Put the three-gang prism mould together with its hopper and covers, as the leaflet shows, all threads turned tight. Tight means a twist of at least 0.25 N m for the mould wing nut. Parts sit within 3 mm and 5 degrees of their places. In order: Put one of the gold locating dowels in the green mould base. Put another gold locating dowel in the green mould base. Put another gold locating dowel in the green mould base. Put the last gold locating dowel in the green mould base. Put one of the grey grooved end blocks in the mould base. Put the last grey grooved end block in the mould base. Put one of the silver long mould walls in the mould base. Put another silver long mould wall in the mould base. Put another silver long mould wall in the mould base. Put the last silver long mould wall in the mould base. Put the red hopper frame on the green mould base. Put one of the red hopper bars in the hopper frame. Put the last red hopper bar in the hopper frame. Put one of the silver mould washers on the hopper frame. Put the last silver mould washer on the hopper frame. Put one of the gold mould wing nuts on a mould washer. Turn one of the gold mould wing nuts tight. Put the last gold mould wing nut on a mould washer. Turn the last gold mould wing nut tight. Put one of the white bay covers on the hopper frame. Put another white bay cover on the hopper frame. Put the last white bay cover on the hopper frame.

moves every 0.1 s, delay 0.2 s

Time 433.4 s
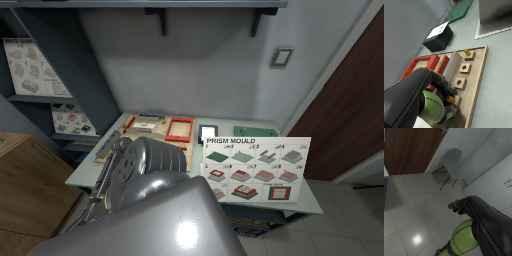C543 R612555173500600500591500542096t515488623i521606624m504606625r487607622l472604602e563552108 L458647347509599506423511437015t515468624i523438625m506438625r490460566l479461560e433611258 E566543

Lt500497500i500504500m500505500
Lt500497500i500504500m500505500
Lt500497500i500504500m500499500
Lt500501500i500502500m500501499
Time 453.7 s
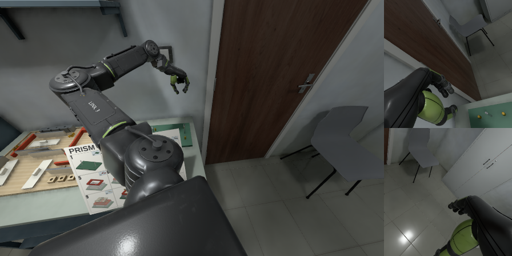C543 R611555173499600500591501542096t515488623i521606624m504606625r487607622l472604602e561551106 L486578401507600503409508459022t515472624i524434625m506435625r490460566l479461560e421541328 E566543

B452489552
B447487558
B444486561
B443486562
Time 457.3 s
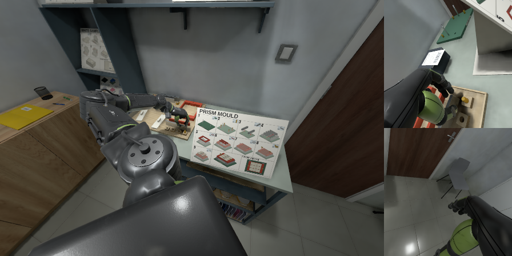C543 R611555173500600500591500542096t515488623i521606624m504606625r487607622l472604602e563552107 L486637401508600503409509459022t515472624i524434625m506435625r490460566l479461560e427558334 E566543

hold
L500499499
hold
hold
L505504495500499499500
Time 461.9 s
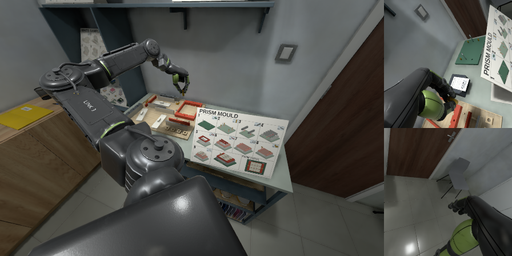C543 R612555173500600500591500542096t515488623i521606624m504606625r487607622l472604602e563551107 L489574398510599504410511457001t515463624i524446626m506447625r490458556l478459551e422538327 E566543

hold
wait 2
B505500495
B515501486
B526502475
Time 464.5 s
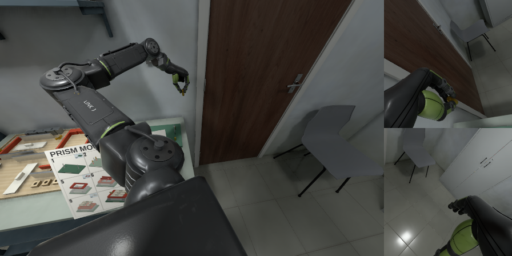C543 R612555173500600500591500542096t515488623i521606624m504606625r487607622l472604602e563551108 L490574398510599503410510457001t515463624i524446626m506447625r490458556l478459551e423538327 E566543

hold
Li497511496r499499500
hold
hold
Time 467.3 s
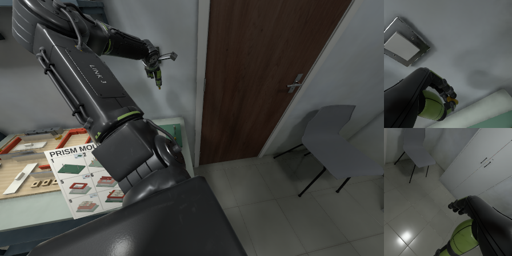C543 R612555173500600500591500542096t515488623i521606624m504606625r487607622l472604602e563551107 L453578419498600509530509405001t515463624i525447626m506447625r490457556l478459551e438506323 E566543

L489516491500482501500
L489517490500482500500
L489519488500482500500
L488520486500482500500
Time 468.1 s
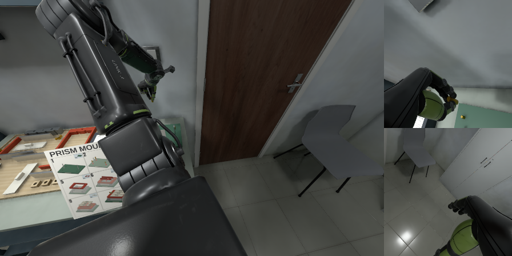C543 R611555173500600500591500542096t515488623i521606624m504606625r487607622l472604602e563551107 L442596407493600506578509438001t515463624i525447626m506447625r490457556l478459551e446505330 E566543

L490525479500482500500
L490526477500482500500
L490527475500482500500
L491528474500482500500
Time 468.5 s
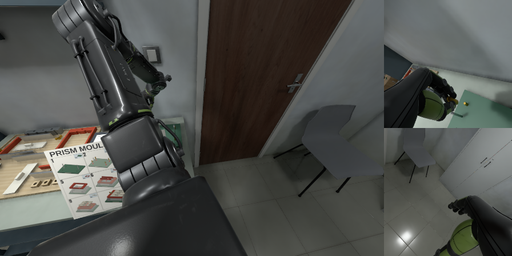C543 R611555173500600500591500542096t515488623i521606624m504606625r487607622l472604602e563551107 L437608398492600504592509462001t515463624i525447626m506447625r490457556l478459551e448508334 E566543

L490529474500482500500t502485495i496512494
L490528474499482500500
L490528473499482500500
L491529474500482500500
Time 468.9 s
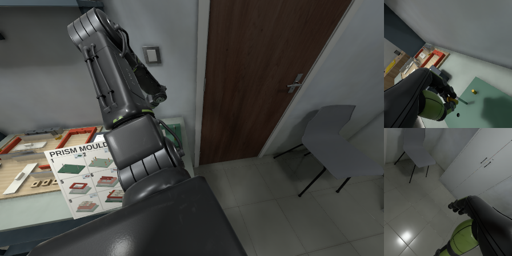C543 R611555173500600500591500542096t515488623i521606624m504606625r487607622l472604602e563551107 L433621386492600501599509489001t515463624i524448625m506447625r490457556l478459551e448514338 E566543

L492532477500484500500t502489496i497507497m500504498
L493534480500486500500
L496529488500492500500
L499521495500497500500t502489497
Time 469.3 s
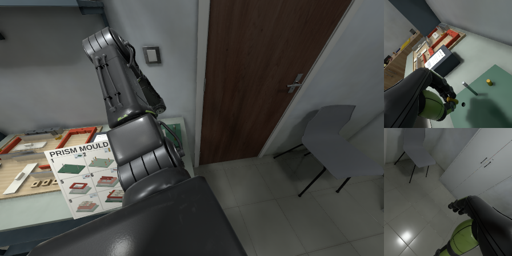C543 R612555173500600500591500542096t515488623i521606624m504606625r487607622l472604602e563551107 L429634377491600500599509510002t515464624i524447625m507446625r490457556l478459551e448523343 E566543

L500510498
hold
Lt502488496
hold
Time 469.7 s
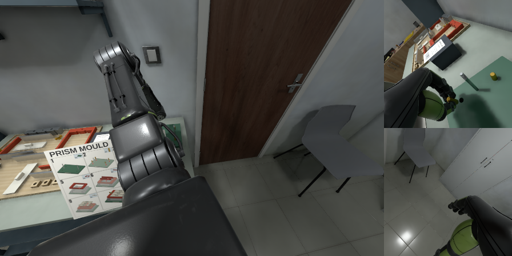C543 R612555173500600500591500542096t515488623i521606624m504606625r487607622l472604602e563551107 L429640376491600499599509513002t515464624i524446625m507446625r490457556l478459551e448528345 E566543

L500500500499500500500
L496503502498500498500
L493506504497500496500
L493509504497500496500
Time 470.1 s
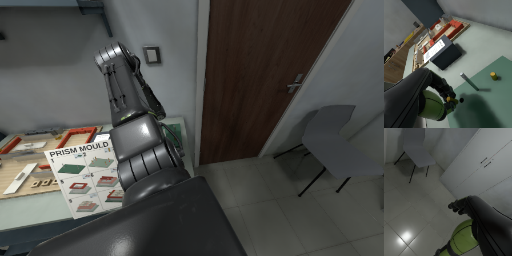C543 R611555173500600500591500542096t515488623i521606624m504606625r487607622l472604602e563551107 L428641376493600498599508513002t515463624i524446625m507446625r490457556l478459551e448528346 E566543

L495510502498500497500
L498505501
hold
hold
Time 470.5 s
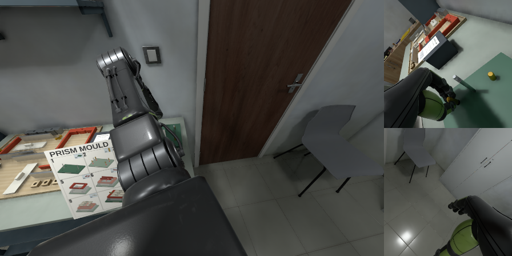C543 R612555173500600500591500542096t515488623i521606624m504606625r487607622l472604602e563551107 L426644377497600495599503513002t515463624i524446625m507446625r490457556l478459551e448531346 E566543

L501499499
hold
L501500499499500500500
L501502499
L501504500
L501504500
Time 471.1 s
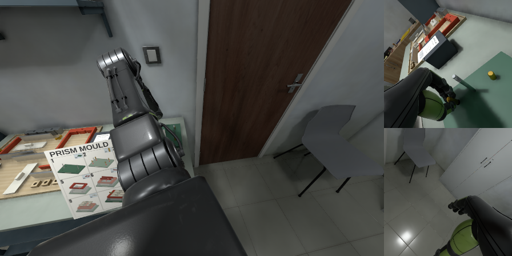C543 R612555173500600500591500542096t515488623i521606624m504606625r487607622l472604602e563551107 L426645377497600494599503513002t515463624i524446625m507446625r490457556l478459551e448532347 E566543

L501504499
L501506499t502486495i498510496m499506497
L501508499t502484495m499507497
L500500500500500500500
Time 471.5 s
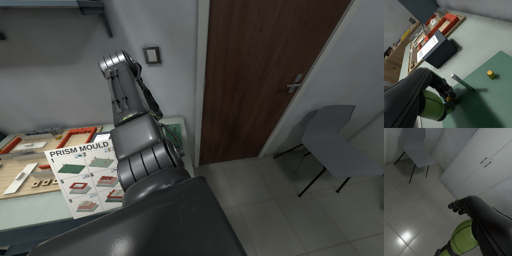C543 R611555173500600500591500542096t515488623i521606624m504606625r487607622l472604602e563551108 L426646378497600494599504513002t515463624i524446625m506446625r490457556l478459551e448533347 E566543

L500498499i497511496
hold
hold
hold
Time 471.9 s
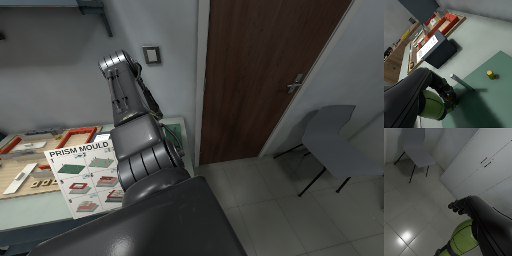C543 R612555173500600500591500542096t515488623i521606624m504606625r487607622l472604602e563551107 L426646377497600494599504513001t515462624i525446626m506447625r490457556l478459551e448533347 E566543

L501498500
L501498499
L503493498
L504488497
L505487495
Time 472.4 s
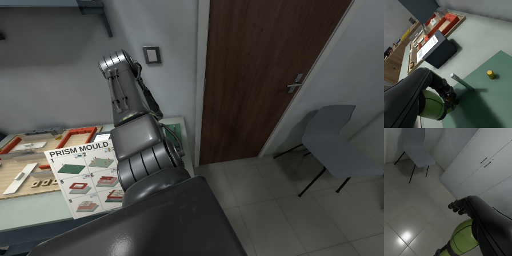C543 R612555173500600500591500542096t515488623i521606624m504606625r487607622l472604602e563551107 L426645377497600494599504513001t515462624i525446626m506447625r490457556l478459551e448532346 E566543

L507490494500500499500
L505494496
hold
Li496512495
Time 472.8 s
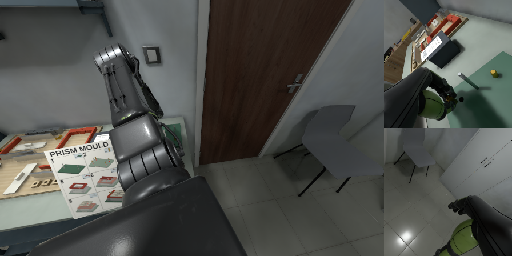C543 R611555173500600500591500542096t515488623i521606624m504606625r487607622l472604602e563551107 L428641375498600495599503513001t515462624i525446626m506447625r490457556l478459551e448528345 E566543

hold
hold
hold
L498502502502500502500
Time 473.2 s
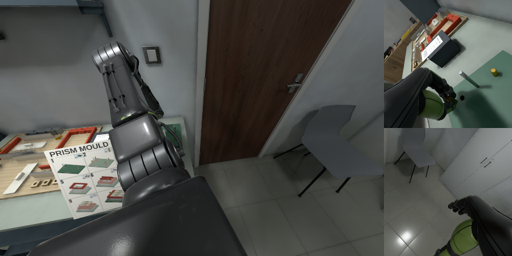C543 R612555173500600500591500542096t515488623i521606624m504606625r487607622l472604602e563551107 L429641375498600494599503513001t515463624i524446626m506447625r490457556l478459551e448528345 E566543

L495506504505500504500
L495509504505500504500
L496509503503500503500
L498505501502500502500
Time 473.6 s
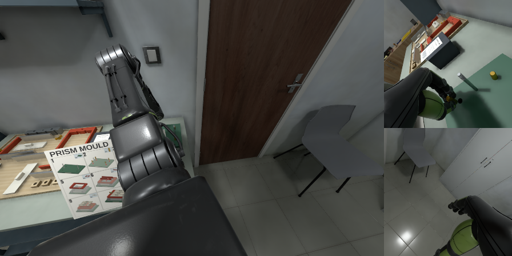C543 R611555173500600500591500542096t515488623i521606624m504606625r487607622l472604602e563551107 L426644377493600500599507513001t515463624i524446626m506447625r490457556l478459551e448530346 E566543

hold
hold
hold
hold
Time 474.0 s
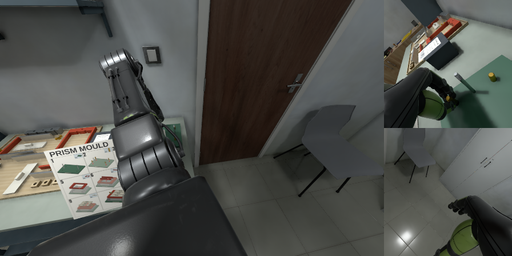C543 R611555173500600500591500542096t515488623i521606624m504606625r487607622l472604602e563551107 L426645377492600501599508513001t515463624i524446626m506447625r490457556l478459551e449532347 E566543

L501500500
L501501500
L500502500
L500503500
L500504499
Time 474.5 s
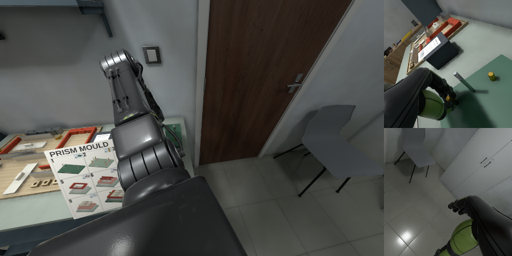C543 R611555173500600500591500542096t515488623i521606624m504606625r487607622l472604602e563551107 L426646377492600501599508513001t515463624i524446626m506447625r490457556l478459551e449533347 E566543

L500505499
L500504499
L500504499t501490496i497509496m500503498
L500504499
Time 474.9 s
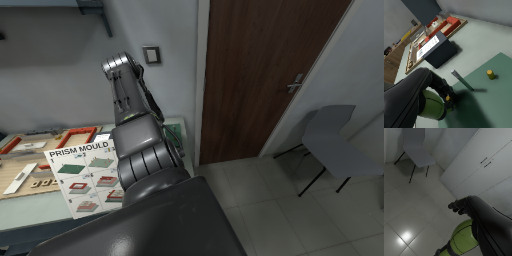C543 R611555173500600500591500542096t515488623i521606624m504606625r487607622l472604602e563551107 L426648377492600501599508513001t515463624i524446626m506447625r490457556l478459551e449535348 E566543

L500503499t501488496m500504498
Lt501485495i498510496
Lt502484494m500505498
Li498511496
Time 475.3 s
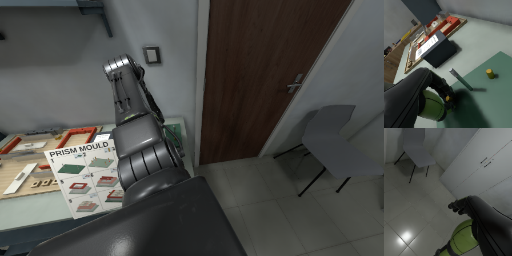C543 R611555173500600500591500542096t515488623i521606624m504606625r487607622l472604602e563551107 L426649377492600501599508513001t515463624i524447625m506447625r490457556l478459551e449536348 E566543

hold
L500499500500500500500i497511495
Li497508497m500506497
hold
L500500500
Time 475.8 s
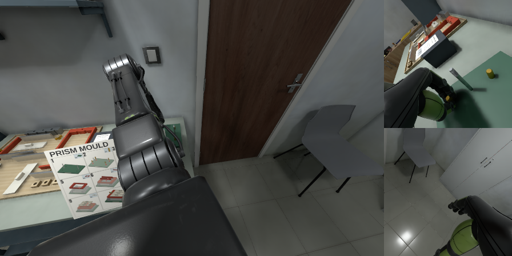C543 R611555173500600500591500542096t515488623i521606624m504606625r487607622l472604602e563551107 L426649377492600501599508514001t515463624i525447625m506447625r490457556l478459551e449535348 E566543

L500499500
hold
hold
hold
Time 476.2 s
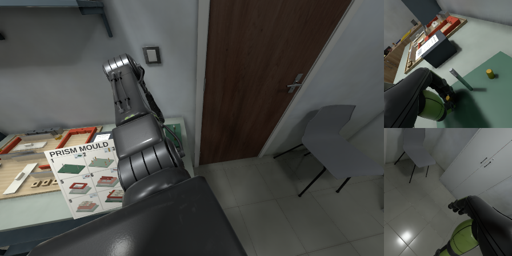C543 R611555173500600500591500542096t515488623i521606624m504606625r487607622l472604602e563551107 L426649377492600501599508513001t515463624i524446626m506448625r490457556l478459551e449535348 E566543

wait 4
Lt501488496i498508497m500505497
L500500499t500495499i499503499m500502499
L500502499t500501500i500499500m500499500
Lt500503500i500497500m500497500
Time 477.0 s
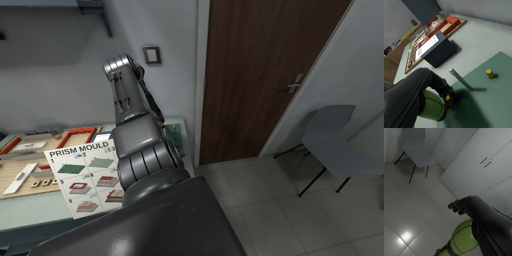C543 R611555173500600500591500542096t515488623i521606624m504606625r487607622l472604602e563551107 L426649377492600501599508513002t515463624i524446626m506448625r490457556l478459551e449535348 E566543

Lt500504500i500495500m500495500
Lt500516500i500483499m500481500r500500503l500501503
Lt500521500i499482499m500480500r500502506
Lt500522500i499488499m500487500r500501503l501503504
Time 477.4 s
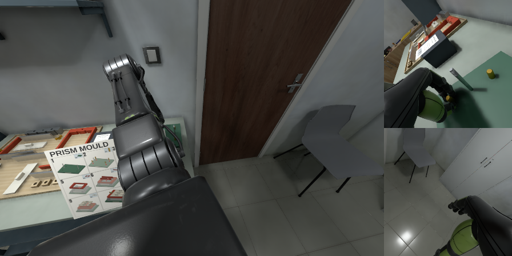C543 R611555173500600500591500542096t515488623i521606624m504606625r487607622l472604602e563551107 L426649377491600501599508514014t516467623i524438626m506439625r490457557l478459552e449536348 E566543

Lt499518500i499497500r501503504l501501504
Lt499513500r500501505l501501504
Lm501501500l500499503
L503502500499500500500t499505500r500500502l500500502
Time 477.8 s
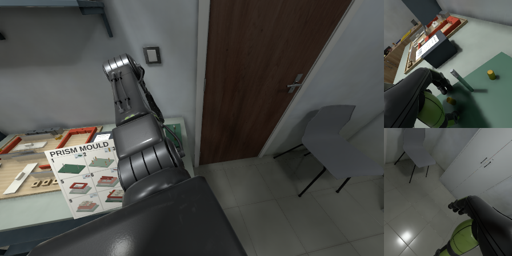C543 R611555173500600500591500542096t515488623i521606624m504606625r487607622l472604602e563551108 L425649377492600502599508514046t516487623i523427625m506426625r490460564l479461558e449535348 E566543

Lt499503501r500500501
Lt499501501
Lt499500501
L502502499t499500501
L502500499t499499501
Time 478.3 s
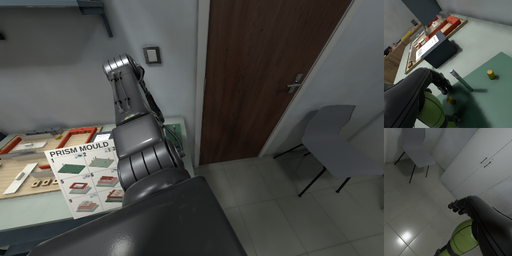C543 R611555173500600500591500542096t515488623i521606624m504606625r487607622l472604602e563551108 L426649377492600501599508514045t515487624i523427625m507427625r490460566l478461559e449535348 E566543

L502492500t499499501
L503481501500501500500t499498501
L510469505500505500500t500494500
L518464509500510500500t500494499
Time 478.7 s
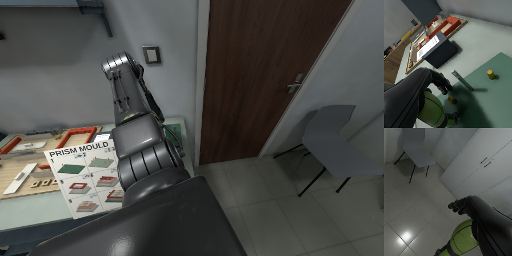C543 R612554173500600500591500542096t515488623i521606624m504606625r487607622l472604602e563551107 L426645377492600501599508513043t515485625i523427625m507427625r490460566l478461559e449532347 E566543

L525469513500514500500
L529478515499516500500
L531483517499517499500
L530484518500517499500
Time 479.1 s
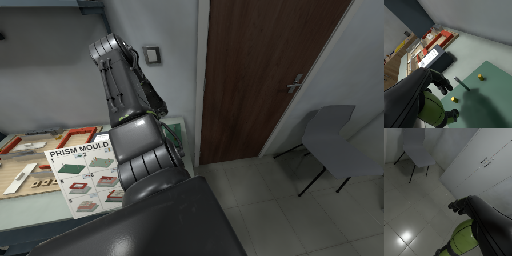C543 R611555173500600500591500542096t515488623i521606624m504606625r487607622l472604602e563551108 L436632383492600502599508493037t515480624i523427625m507427625r490460566l478461559e449523344 E566543

L530484518500517499500
L531484517499517500500
L531483517500517500500
L530483517500517499500
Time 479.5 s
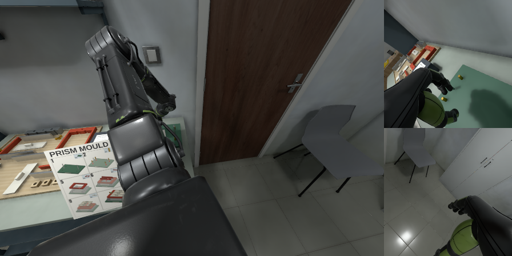C543 R611555173500600500591500542096t515488623i521606624m504606625r487607622l472604602e563551107 L450625391494600503594507467037t515479624i523427625m507427625r490460566l478461559e449520342 E566543

L530483517499517499500
L531484517499517499500
L530484518500517499500
L530485518500517499500
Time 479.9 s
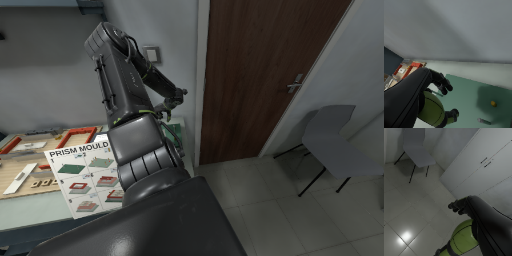C543 R611555173500600500591500542096t515488623i521606624m504606625r487607622l472604602e563551107 L463618399496600503583505444037t515479624i523427625m507427625r490460566l478461559e450518342 E566543

L529490516500516499500
L526497514500514499500
L517506509500509500500
L507513504500504500500
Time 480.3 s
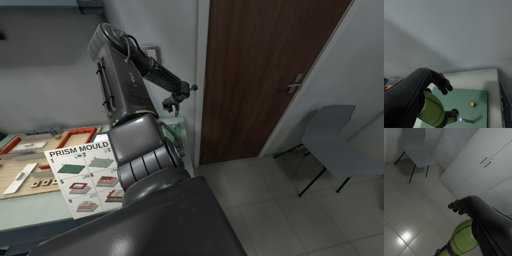C543 R611555173500600500591500542096t515488623i521606624m504606625r487607622l472604602e563551107 L476614406498600504567504426037t515479624i523427625m507427625r490460566l478461559e450520343 E566543

L502511501
hold
hold
hold
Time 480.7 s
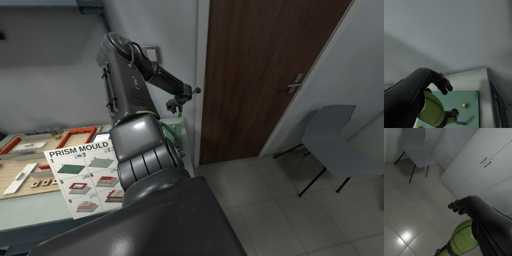C543 R611555173500600500591500542096t515488623i521606624m504606625r487607622l472604602e563551107 L478618407498600504564504423037t515479624i523427625m507427625r490460566l478461559e451524345 E566543

hold
hold
B495502502
L500499500500501500500 B486505507
B476508512
